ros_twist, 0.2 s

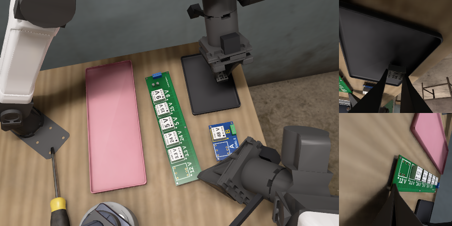R 176 -81 18, 4 78 -63, -3 63 78, 0. L 384 10 26, -31 -39 -87, 77 -63 0, 24. Camera 76 -133 562, 29 30 -91, 58 -81 -9

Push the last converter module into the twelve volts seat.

right_twist: {linear: {x: 0.000, y: 0.000, z: 0.000}, angular: {x: 0.00, y: 0.00, z: 0.00}}
right_gripper: {position: 0.000}
left_twist: {linear: {x: -0.007, y: 0.004, z: 0.060}, angular: {x: 0.03, y: 0.05, z: 0.00}}
left_gripper: {position: 0.014}
